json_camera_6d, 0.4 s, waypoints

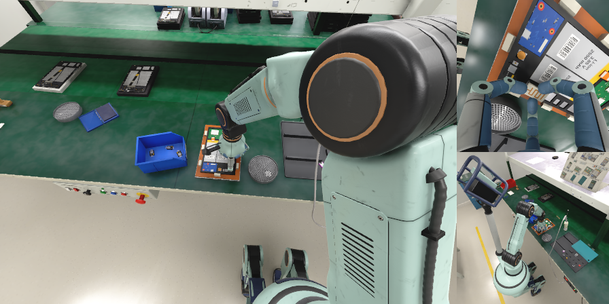R 11 27 700, -1 52 85, 7 -85 52, 21, tips 0 -19 131, 16 9 132, -17 9 132. Base. Head 5 58. Camera 636, 0 -53 -85
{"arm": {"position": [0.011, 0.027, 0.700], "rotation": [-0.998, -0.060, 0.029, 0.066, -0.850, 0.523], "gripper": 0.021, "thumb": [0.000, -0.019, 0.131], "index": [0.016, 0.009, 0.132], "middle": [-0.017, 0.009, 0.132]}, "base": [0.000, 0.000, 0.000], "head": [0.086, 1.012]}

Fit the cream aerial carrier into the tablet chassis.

{"arm": {"position": [0.011, 0.030, 0.703], "rotation": [-0.998, -0.058, 0.028, 0.064, -0.850, 0.523], "gripper": 0.007, "thumb": [0.000, -0.018, 0.131], "index": [0.011, 0.008, 0.129], "middle": [-0.013, 0.007, 0.130]}, "base": [0.000, 0.000, 0.000], "head": [0.086, 1.012]}
